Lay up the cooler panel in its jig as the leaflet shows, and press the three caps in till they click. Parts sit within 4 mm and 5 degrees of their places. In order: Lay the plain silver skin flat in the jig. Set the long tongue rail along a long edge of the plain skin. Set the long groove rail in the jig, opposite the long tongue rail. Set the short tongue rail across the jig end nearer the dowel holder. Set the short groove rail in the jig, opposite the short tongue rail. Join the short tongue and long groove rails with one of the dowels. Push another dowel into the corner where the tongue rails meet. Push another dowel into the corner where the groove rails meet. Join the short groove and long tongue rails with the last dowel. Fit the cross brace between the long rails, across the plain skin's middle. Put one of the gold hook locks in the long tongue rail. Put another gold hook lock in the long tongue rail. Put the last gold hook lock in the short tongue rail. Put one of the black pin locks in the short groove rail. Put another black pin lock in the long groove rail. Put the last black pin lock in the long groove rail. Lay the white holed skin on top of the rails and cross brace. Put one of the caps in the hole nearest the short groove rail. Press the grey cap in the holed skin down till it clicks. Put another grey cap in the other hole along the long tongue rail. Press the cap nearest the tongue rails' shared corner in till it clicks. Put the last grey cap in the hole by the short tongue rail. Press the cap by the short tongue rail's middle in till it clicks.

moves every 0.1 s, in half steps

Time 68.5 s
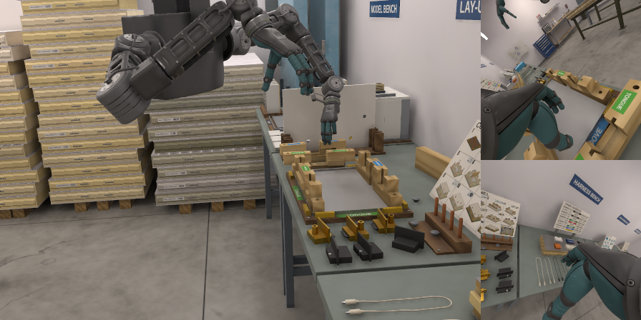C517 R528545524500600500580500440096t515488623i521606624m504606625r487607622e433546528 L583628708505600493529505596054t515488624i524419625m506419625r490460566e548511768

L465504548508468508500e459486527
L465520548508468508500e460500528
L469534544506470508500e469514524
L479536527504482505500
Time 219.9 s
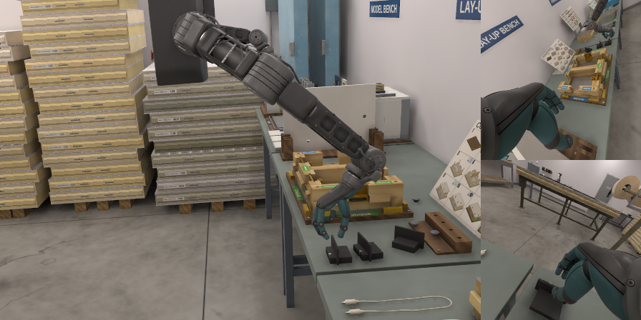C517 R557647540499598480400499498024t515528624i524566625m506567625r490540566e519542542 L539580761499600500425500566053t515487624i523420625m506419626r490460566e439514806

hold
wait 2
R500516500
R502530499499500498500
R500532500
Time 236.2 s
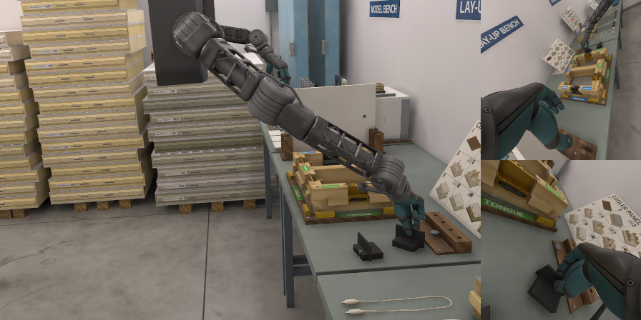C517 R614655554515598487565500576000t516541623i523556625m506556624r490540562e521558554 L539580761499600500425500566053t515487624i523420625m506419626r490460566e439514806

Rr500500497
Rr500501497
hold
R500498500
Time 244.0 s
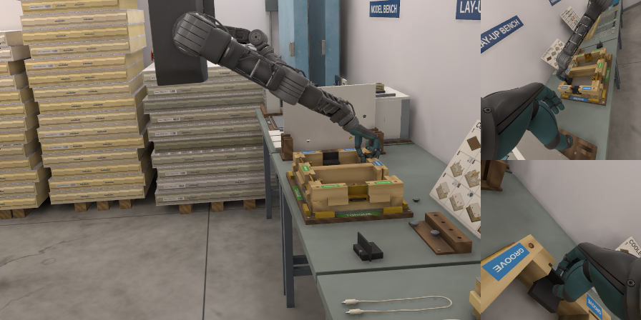C517 R616642681503598480599499511018t515531624i523565626m506564625r490541560e539558620 L539580761499600500425500566053t515487624i523420625m506419626r490460566e439514806

Rr500499506
Rt500499500r500500505
hold
hold
hold
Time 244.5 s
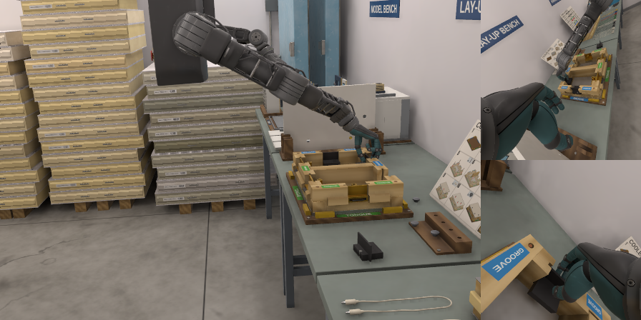C517 R616642681503598480599499511020t515529624i523565626m506564625r490540566e539558620 L539580761499600500425500566053t515487624i523420625m506419626r490460566e439514806

R499484498
R495466493e516486467
R477456473503502501500
R455456452507504501500
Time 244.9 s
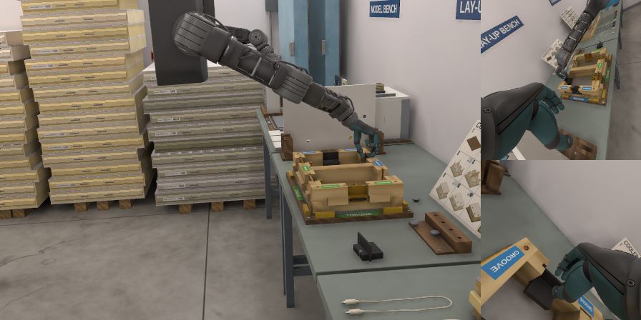C517 R614635679503598481599499511020t515529624i523565626m506564625r490540566e542556612 L539580761499600500425500566053t515487624i523420625m506419626r490460566e439514806

R436464434510506502500
R432468430510506502500
R432468430511506504500e488490387
R432466430511506504500
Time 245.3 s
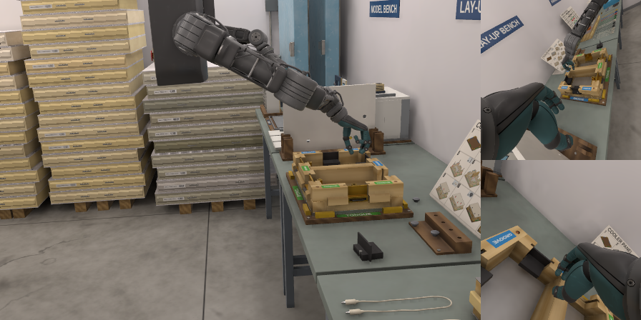C517 R600627664502599489600499506020t515529624i523565626m506564625r490540566e540556586 L539580761499600500425500566053t515487624i523420625m506419626r490460566e439514806

R431466428511506504500
R429470428511506504500
R433470431510506502500
R439470435508506503500e463476420
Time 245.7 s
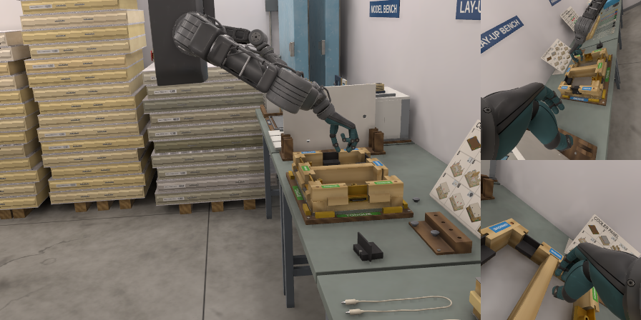C517 R585620649501600497600500502020t515529624i523565626m506564625r490540566e533553564 L539580761499600499425500566053t515487624i523420625m506419626r490460566e439514806

R451476449506504504500e471476439
R467484464505502502500e477482458
R482494484
hold
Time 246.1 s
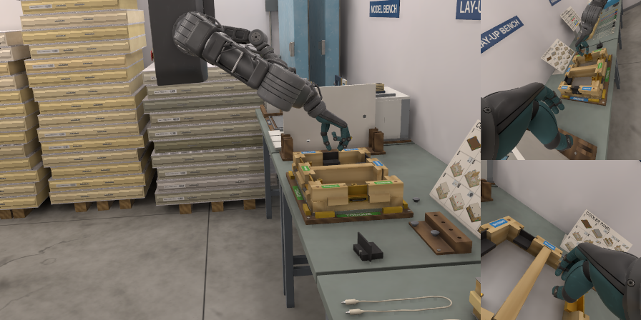C517 R578616641500600500600500500020t515529624i523565626m506564625r490540566e528549554 L539580761499600499425500566053t515487624i523420625m506419626r490460566e439514806

R500500500
hold
hold
B500500496
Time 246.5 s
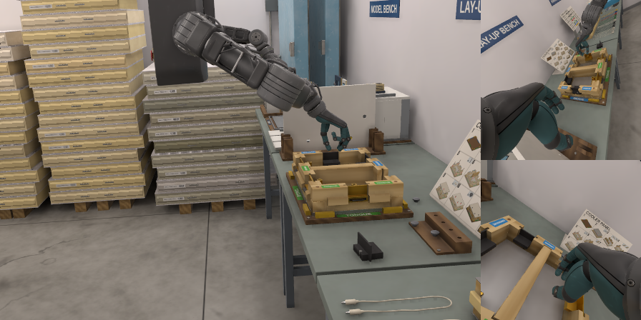C517 R577616641499600500600501500020t515529624i523565626m506564625r490540566e528549554 L539580761499600500425500566053t515487624i523420625m506419626r490460566e439514806

B501500489
B501500480
B501499471
B502499463
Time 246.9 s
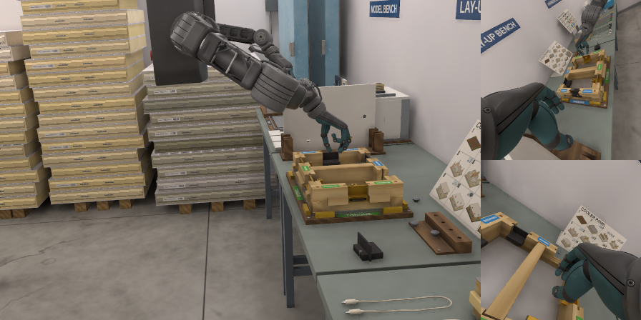C517 R576616634499600500600501494020t515529624i523565626m506564625r490540566e522549550 L545580756499600500428500570053t515487624i523420625m506419626r490460566e448514806

B502500456
B503501450
B503500443
B504500437
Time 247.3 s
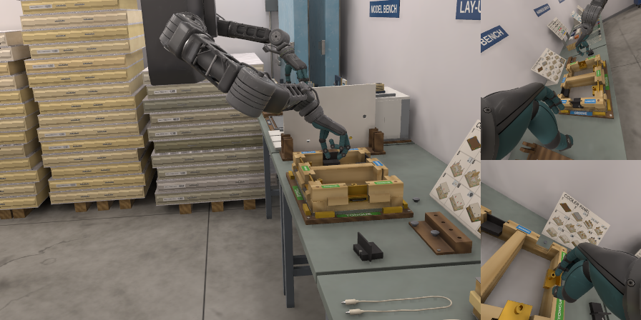C517 R572616616499600501598501480020t515529624i523565626m506564625r490540566e506549541 L559580742499600500440500580053t515487624i523420625m506419626r490460566e470514805

B504500432
B504500428
B504501424
B504501420
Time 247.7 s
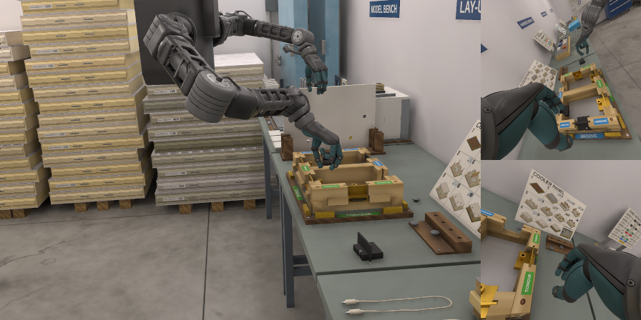C517 R561616591499600501591501459020t515529624i523565626m506564625r490540566e480549533 L575580717499600500458500591053t515487624i523420625m506419626r490460566e503514798

B504501418
B505502418
B505502418
B504502418
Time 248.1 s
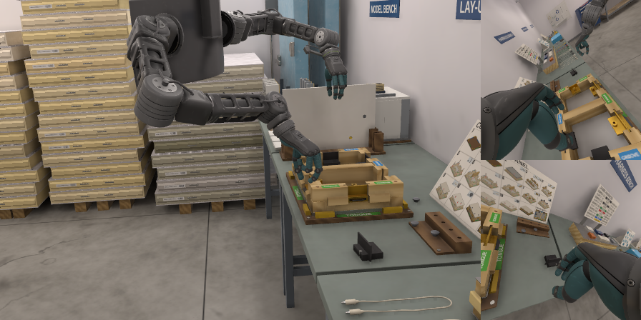C517 R542616567500600501578501438020t515529624i523565626m506564625r490540566e449549531 L587580685499600500482500598053t515487624i523420625m506419626r490460566e537514782

B504503419
B504503422
B503503425
B503503428
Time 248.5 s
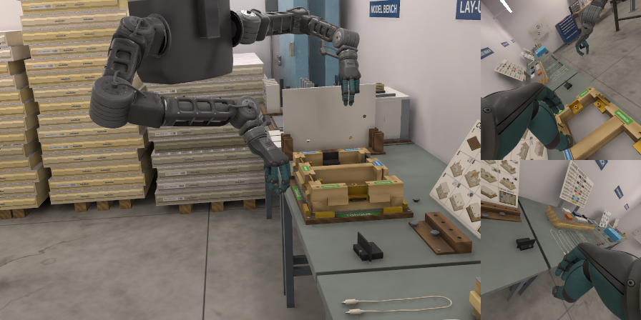C517 R519616550500600501561501421020t515529624i523565626m506564625r490540566e420549537 L591580654499600500506500600053t515487624i523420625m506419626r490460566e565514760

B503502433
B502502439
B501502445
B502502451
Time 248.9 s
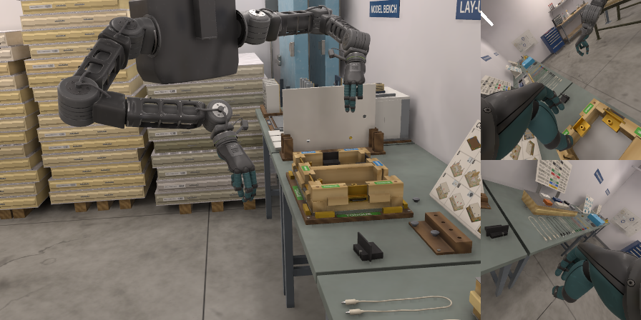C517 R500616542500600501547501412020t515529624i523565626m506564625r490540566e398549546 L589580632499600501523500597053t515487624i523420625m506419626r490460566e583514739

B502502459
B501502466
B500501474
B500501482
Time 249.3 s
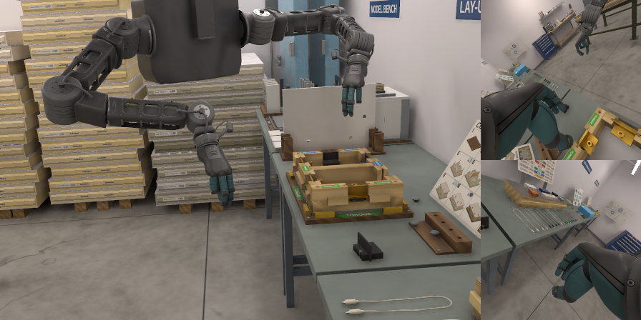C517 R485616538500600501535501406020t515529624i523565626m506564625r490540566e387549554 L585580616499600501535500594053t515487624i523420625m506419626r490460566e591514725

B500500491
hold
hold
hold
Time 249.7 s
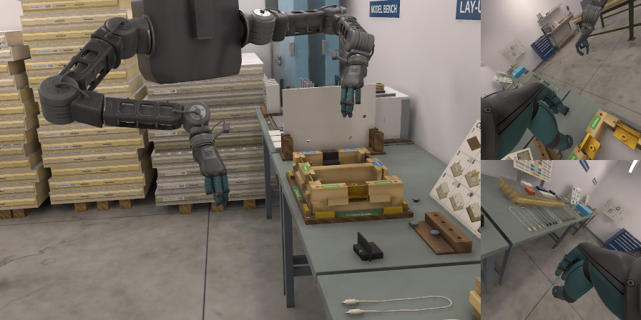C517 R483616537500600501534501406020t515529624i523565626m506564625r490540566e385549555 L584580614499600501536500593053t515487624i523420625m506419626r490460566e592514723

hold
hold
hold
R500510500e500510500 L500510500e500510500
R500526500e500526500 L500526500e500526500
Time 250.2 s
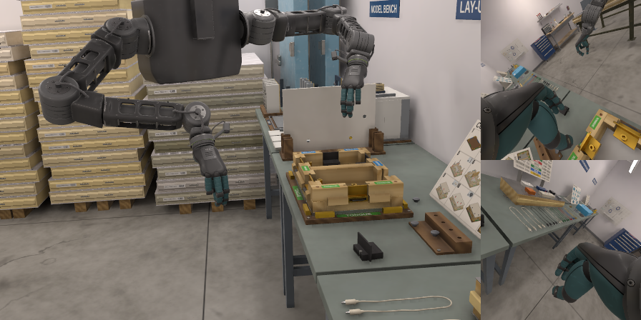C517 R484616537500600501534501406020t515529624i523565626m506564625r490540566e385550555 L584580614499600501536500593053t515487624i523420625m506419626r490460566e592515723

R498542501e500540500 L500542500e500540500
R500550500e501546502 L500550500e500544500
R500550500e501544502 L500548500e502542499
R500542500e500540500 L500542500e500538500
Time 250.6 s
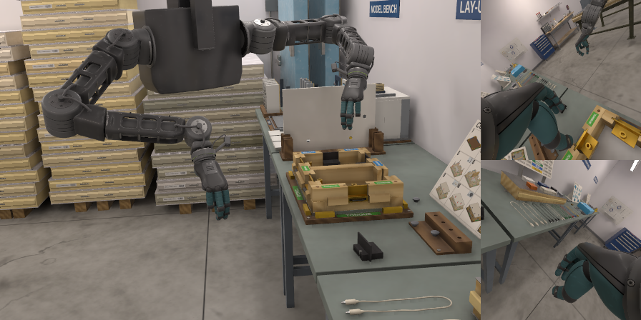C517 R484627537500600501534501406020t515529624i523565626m506564625r490540566e385559555 L584591614499600501536500593053t515487624i523420625m506419626r490460566e592524723

R500540500e500542500 L500542500e500540500
R500536500e500540500 L500536500e498542501
R500524500e499532498 L500522500e499536503
hold
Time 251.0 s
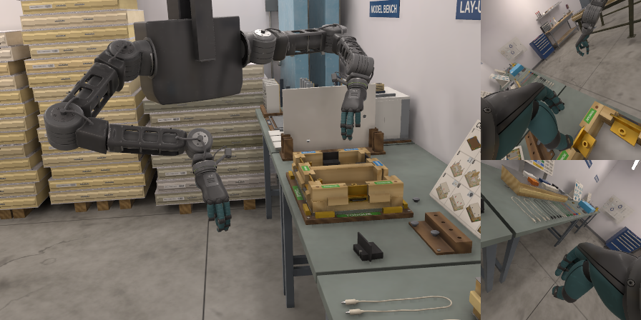C517 R484634538500600501534501406020t515529624i523565626m506564625r490540566e385567555 L584598614499600500536500593053t515487624i523420625m506419626r490460566e592532723

hold
hold
hold
hold
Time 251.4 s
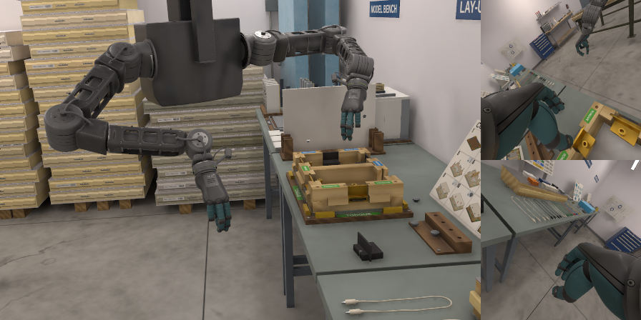C517 R484634537500600501534501406020t515529624i523565626m506564625r490540566e385568555 L584598614499600501536500593053t515487624i523420625m506419626r490460566e592532723

L497512484497506499500t500489500i500511500m500511499
L498522466496514495500t500488500i500512500m500513499
L495536443492524492500t500489500i500512500m500512500
L495546428490530491500t500497500m500505500
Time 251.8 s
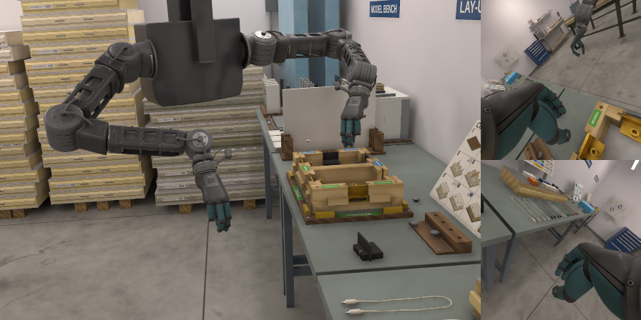C517 R484634537500600501534501406020t515529624i523565626m506564625r490540566e385568555 L583604605503600496549502587028t515476624i523432626m506432625r490460566e596536716

L492554418488534492500t500498500m500502500
L493556414487536490500t500497500
L493556414489536490500t500496499i500503499m500503499
L494554413487536490500t500498500i501500500m500501500
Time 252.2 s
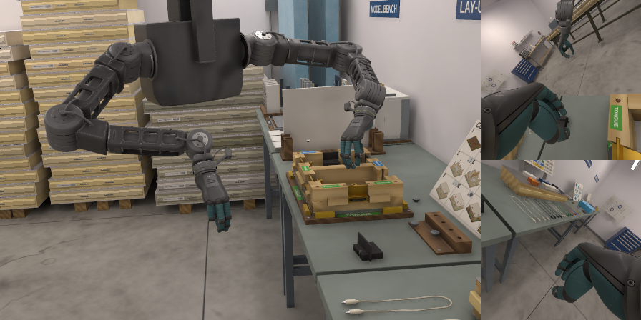C517 R484634537500600501534501406020t515529624i523565626m506564625r490540566e385568555 L582616586507599486570505571023t515473624i523435625m506435625r490460566e600547697

L495556415487536490500i500499500
L493556416486536489500
L493556416486536489500m500499500e484544404
L495556415489536490500
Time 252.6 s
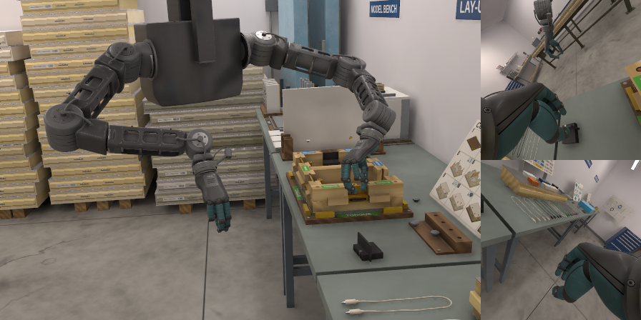C517 R483634537500600501534501406020t515529624i523565626m506564625r490540566e385568555 L581628567508596474587505548024t515473624i523434625m506434625r490460566e598558676

L496554412486536489500
L495556415486536489500
L495554419489534490500
L496550425489532490500
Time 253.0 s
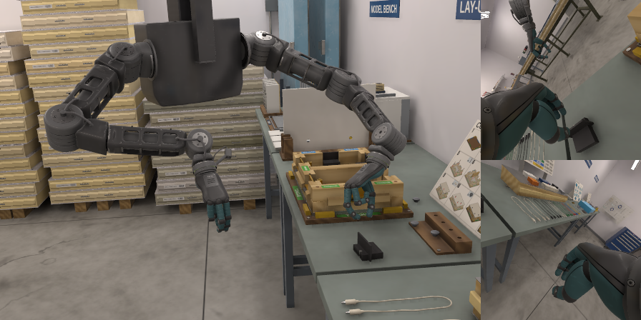C517 R483634537500600501534501406020t515529624i523565626m506564625r490540566e385568555 L579639550507593465597503526024t515473624i523434625m506434625r490460566e588567654

L499540448492522492500
L501530478496510495500
L504520494
L501514497
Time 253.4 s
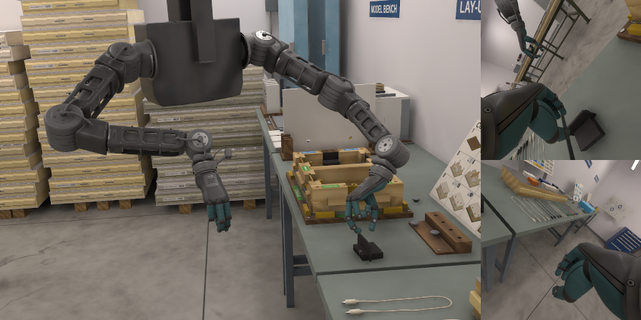C517 R484634538500600501534501406020t515529624i523565626m506564625r490540566e385568555 L579646543506592460599500515024t515473624i523434625m506434625r490460566e580571643

L500506496500500500500
hold
hold
hold
L500518500
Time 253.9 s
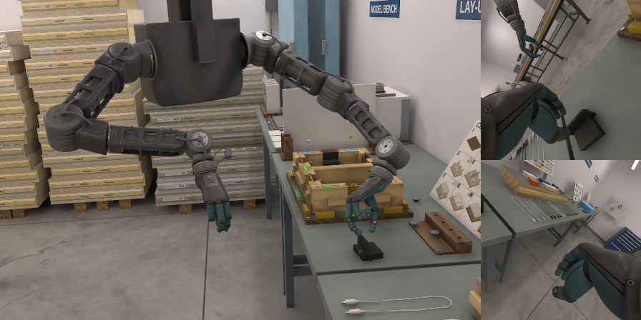C517 R484634537500600501534501406020t515529624i523565626m506564625r490540566e385568555 L579646542506592461599501515024t515473624i523434625m506434625r490460566e579571642

L502532499
L501534502498500501500
L501526502t500495500i500505500m500505500
L501518502499500498500
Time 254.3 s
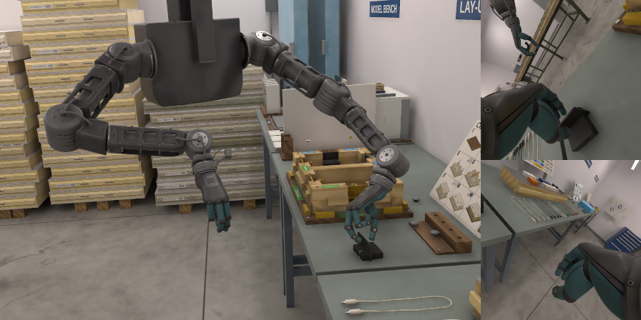C517 R483634537500600501534501406020t515529624i523565626m506564625r490540566e385568555 L579653542505591460599501515022t515472624i523434625m506435625r490460566e576574639

L499510498t500499500i500501500m501500500
Lt500494499i500503499m500502499r500500499
L500502500t500501500i500501500m500500501r500499500
Lt500494498i500504499m499504499r500500499
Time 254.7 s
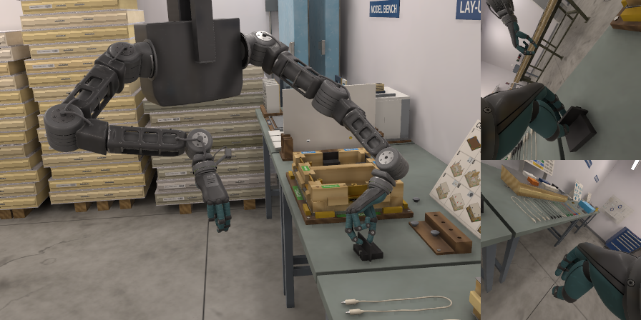C517 R483634537500600501534501406020t515529624i523565626m506564625r490540566e385568555 L579654542506591460599500515014t515467624i523439625m506438625r490460565e575574639

Lt500498500i500503500m500503500r500500501
Li500504500m500505500
hold
Lt500498500i500504500m500504500
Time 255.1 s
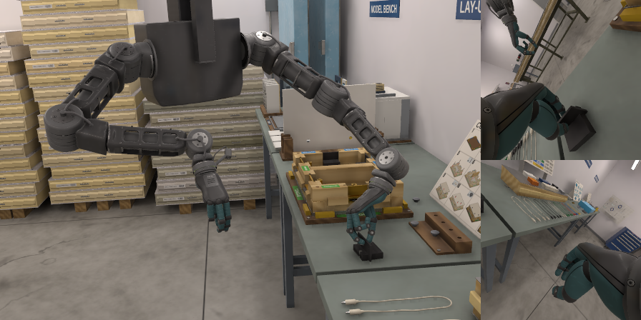C517 R484634537500600501534501406020t515529624i523565626m506564625r490540566e385568555 L579654542506591460599500515007t515465624i523442625m506442625r490460566e575574639

Lt500497500i500504500m500505500
Lt500497501i500504500m500505500
Lt500497501i500505500m500505500
Lt500497499i500502500m500502499r500500499
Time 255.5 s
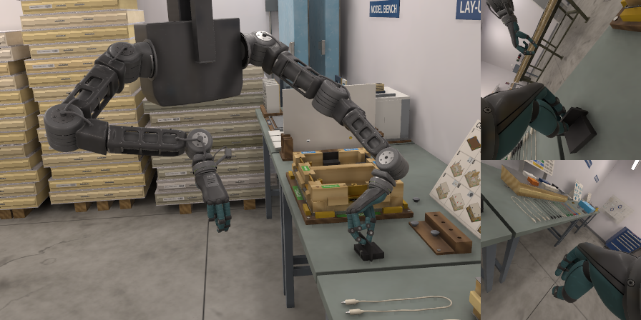C517 R484634537500600501534501406020t515529624i523565626m506564625r490540566e385568555 L579654542506591460599500515002t515464625i524446626m506446626r490460566e575574639

Lt501488495i499504498m500504497r500500497
Lt502481492i498507496m499507495
Lt502481492i498508496m499508495r500500497
Lt502482493i498510496m499510495r500500497
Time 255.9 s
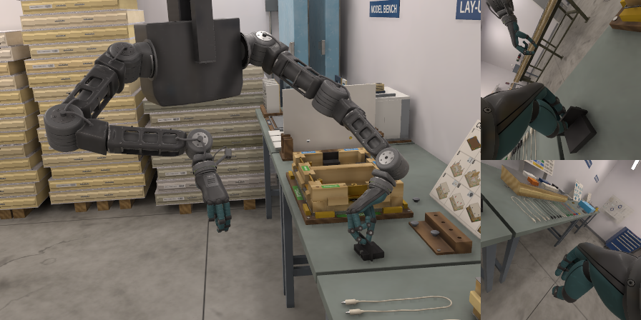C517 R484634537500600501534501406020t515529624i523565626m506564625r490540566e385568555 L579654542506591460599500515000t515461624i524446625m506447625r490460563e575574639

Lr500500497
Lr500500497
Lt502482493m499509496r500500497
L502494499
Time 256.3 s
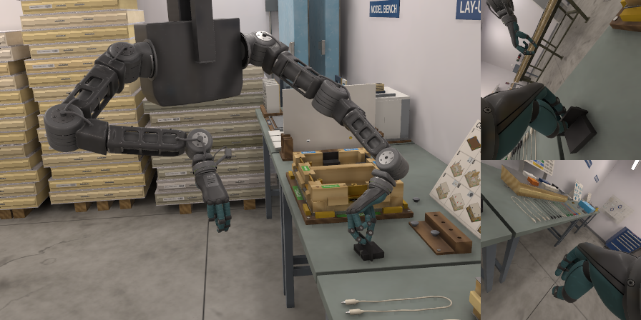C517 R484634537500600501534501406020t515529624i523565626m506564625r490540566e385568555 L579654542506591460599500515000t516462624i524447625m506447625r490460559e575574639

L502482499r500499498
L500468500e524482514
L500456500
L502446499r500499499
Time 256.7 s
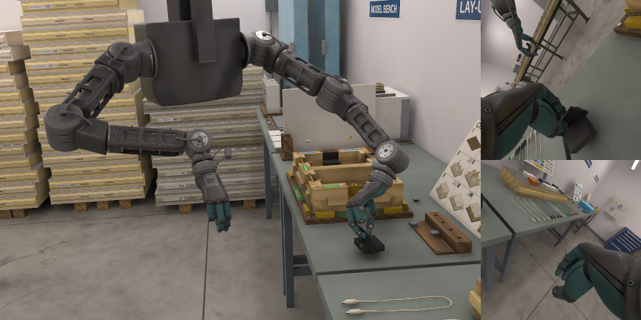C517 R484634537500600501534501406020t515529624i523565626m506564625r490540566e385568555 L579648542506591460599500515000t516462624i524447625m506447625r490459557e579571641

L501436502500498500500
L503428507500492500500
L507428516501482502500r500499499
L513432529501470502500e551464567
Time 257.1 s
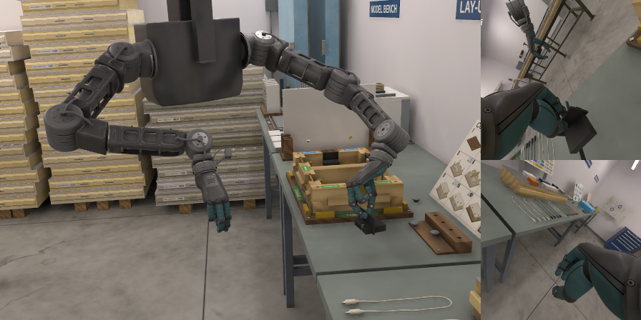C517 R484634537500600501534501406020t515529624i523565626m506564625r490540566e385568555 L580633544509591460598500522000t516462624i524447625m506447625r490458556e587566650

L518438545500458500500
L522452556500446500500
L522466560500440500500
L522480560501440502500
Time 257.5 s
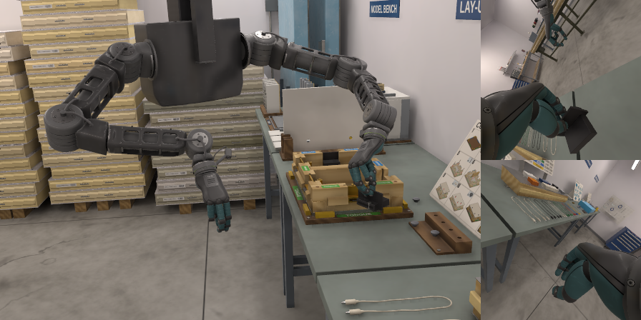C517 R484634537500600501534501406020t515529624i523565626m506564625r490540566e385568555 L586623555524591467582499557000t516462624i524447625m506447625r490457556e597556669

L521488558499442503500
L522496556499442503500
L522500556501440502500
L525500557500438500500
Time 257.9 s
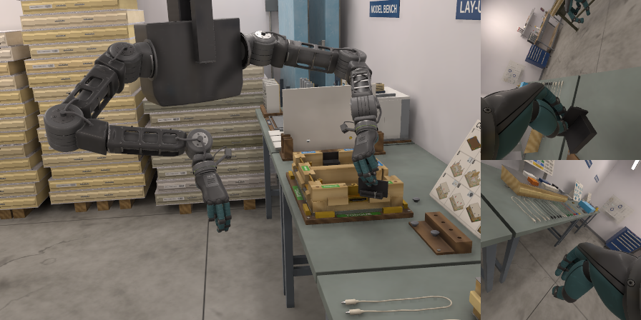C517 R484634537500600501534501406020t515529624i523565626m506564625r490540566e385568555 L591622569535592480550500586000t516462624i524447625m506447625r490457556e600552683

L528498558500438500500
L528496560500436500500
L530496559500436500500
L530498559500436500500
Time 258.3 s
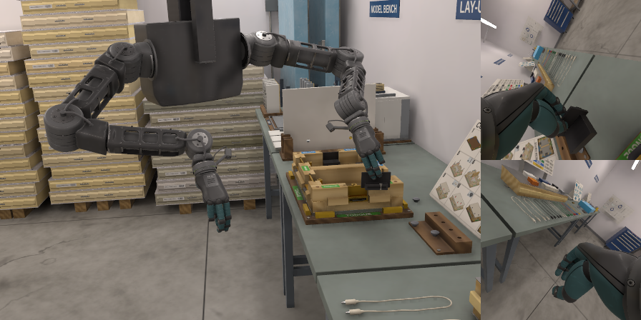C517 R484634537500600501534501406020t515529624i523565626m506564625r490540566e385568555 L596621581540592496511500599000t516462624i524447625m506447625r490457556e600552693

L528500560500436500500
L528500560499436498500
L528498560500436500500
L531498561502436499500
